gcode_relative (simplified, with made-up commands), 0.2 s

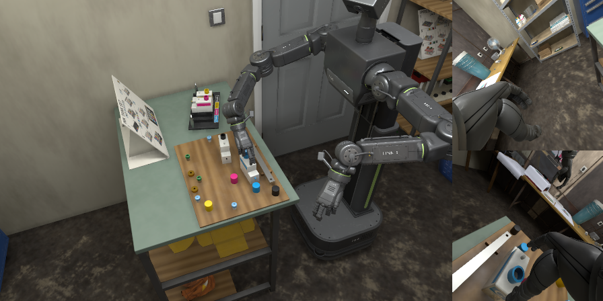R 558 54 121, 0 0 -100, -7 100 0, 81, tips 13 -10 103, 20 89 105, 5 90 106, -9 34 56, -18 33 50. L 469 485 233, 0 0 -100, -83 -56 0, 39, tips 13 -14 104, 20 -65 105, 5 -65 105, -8 -34 56, -18 -33 50. Base. Camera 894 1025 1127, -18 -70 -69, -95 31 -7

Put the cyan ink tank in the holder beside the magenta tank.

T1 G91 G1 X-0.4 Y0.1 Z-13.5 A0.0 B0.0 C-0.2 S80.2
T2 G91 G1 X0.0 Y0.0 Z0.0 A0.0 B0.0 C0.0 S39.3
